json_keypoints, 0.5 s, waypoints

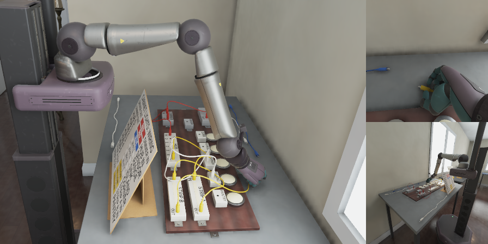R 649 -67 809, 5 55 -83, 92 -36 -18, 7, tips 18 31 106, 18 63 108, 6 43 74, -10 40 66, -21 39 59. Base. Camera 265 -984 1510, 12 88 -46, 99 -10 6
{"arm": {"points": [642.8, -132.9, 909.2, 636.6, -61.8, 811.8, 661.6, -71.5, 806.9], "thumb": [17.7, 30.9, 106.5], "index": [17.8, 63.2, 108.0], "middle": [5.9, 43.3, 74.2], "ring": [-9.8, 40.3, 66.4], "little": [-20.9, 38.9, 59.4]}, "base": [0.0, 0.0, 0.000]}

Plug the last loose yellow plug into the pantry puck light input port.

{"arm": {"points": [643.7, -132.2, 899.0, 640.9, -63.2, 800.3, 659.2, -70.3, 796.8], "thumb": [17.6, 35.1, 106.5], "index": [18.6, 53.4, 108.2], "middle": [5.8, 44.0, 74.0], "ring": [-10.2, 40.3, 66.2], "little": [-21.4, 39.0, 60.0]}}
